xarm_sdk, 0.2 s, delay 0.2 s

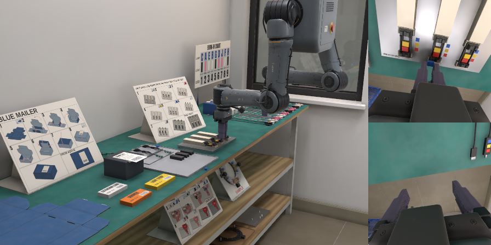R 250 -300 911, 0 0 -100, 0 -100 0, 94. L 339 74 860, 0 0 -100, 0 -100 0, 13. Base. Camera -551 2058 1476, 47 -85 -25, -87 -49 1
right.set_servo_cartesian([250.2, -300.2, 911.1, 179.9, 0.0, 0.0])
right.set_gripper_position(850)
left.set_servo_cartesian([339.0, 73.6, 860.2, -179.9, 0.0, 0.0])
left.set_gripper_position(118)
base.move(0.0, 0.0, 0.0)

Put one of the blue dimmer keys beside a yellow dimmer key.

right.set_servo_cartesian([250.0, -300.2, 911.4, 180.0, 0.0, 0.0])
left.set_servo_cartesian([369.4, 0.7, 854.8, -180.2, -0.2, 0.0])
left.set_gripper_position(82)
